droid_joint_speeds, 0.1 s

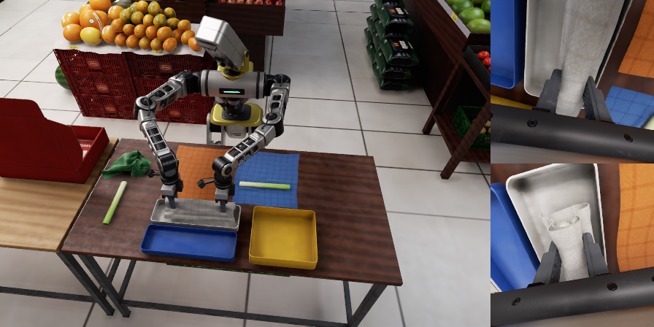R joints 100 27 -113 64 -78 71 -53, 595 -196 70, 14 0 -99, -99 2 -14, 29. L joints 92 -2 -100 41 -86 79 -48, 600 10 69, 14 0 -99, -99 3 -14, 29. Torso joints 340. Base. Camera 1395 153 1159, -69 -5 -72, -7 100 0

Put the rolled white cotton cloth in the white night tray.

[-0.01, -0.01, 0.00, -0.02, 0.00, -0.01, -0.01, 0.82, 0.00, 0.02, -0.01, 0.05, -0.02, -0.03, 0.04, 0.82, 0.000, 0.000, 0.000, 0.00]
